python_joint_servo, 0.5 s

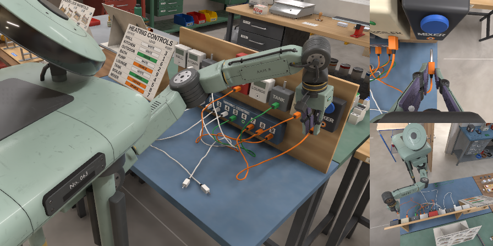R joints 14 114 73 65 -94 -103 -64, 637 -479 1071, 22 -18 -96, -34 -94 10, 14. Torso joints 573. Base. Camera -258 -466 1558, 78 35 -52, 44 -90 5
arm.servo_j([0.251, 1.996, 1.278, 1.137, -1.648, -1.795, -1.112])
arm.gripper.move(0.014)
torso.move(0.573)
base.move(0.000, 0.000, 0.000)

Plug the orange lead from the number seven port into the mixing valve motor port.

arm.servo_j([0.268, 1.985, 1.291, 1.086, -1.625, -1.781, -1.076])
arm.gripper.move(0.000)
